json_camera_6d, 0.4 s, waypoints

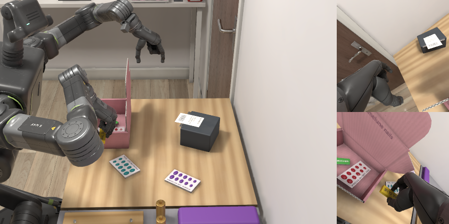R -216 72 1478, -16 87 47, 98 10 15, 8, tips 15 31 124, 15 62 125, 7 45 63, -10 43 56, -22 42 51. L -67 -200 1719, 0 83 56, -100 2 -3, 52, tips 15 -1 124, 15 -92 126, 6 -43 74, -10 -40 66, -21 -39 59. Base. Camera 1000, 1 -83 -57
{"right": {"position": [-0.216, 0.072, 1.478], "rotation": [-0.084, -0.489, 0.868, 0.984, 0.099, 0.151], "gripper": 0.008, "thumb": [0.015, 0.031, 0.124], "index": [0.015, 0.062, 0.125], "middle": [0.007, 0.045, 0.063], "ring": [-0.010, 0.043, 0.056], "little": [-0.022, 0.042, 0.051]}, "left": {"position": [-0.067, -0.200, 1.719], "rotation": [0.036, 0.564, -0.825, -0.999, 0.017, -0.032], "gripper": 0.052, "thumb": [0.015, -0.001, 0.124], "index": [0.015, -0.092, 0.126], "middle": [0.006, -0.043, 0.074], "ring": [-0.010, -0.040, 0.066], "little": [-0.021, -0.039, 0.059]}, "base": [0.000, 0.000, 0.000]}

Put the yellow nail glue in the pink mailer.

{"right": {"position": [-0.215, 0.033, 1.583], "rotation": [-0.254, -0.467, 0.847, 0.967, -0.115, 0.227], "gripper": 0.000, "thumb": [0.016, 0.044, 0.120], "index": [0.017, 0.049, 0.121], "middle": [0.007, 0.045, 0.063], "ring": [-0.011, 0.043, 0.055], "little": [-0.021, 0.041, 0.051]}, "left": {"position": [-0.068, -0.200, 1.721], "rotation": [0.036, 0.563, -0.826, -0.999, 0.017, -0.031], "gripper": 0.052, "thumb": [0.015, -0.002, 0.124], "index": [0.015, -0.092, 0.126], "middle": [0.006, -0.043, 0.074], "ring": [-0.010, -0.040, 0.066], "little": [-0.021, -0.039, 0.059]}, "base": [0.000, 0.000, 0.000]}
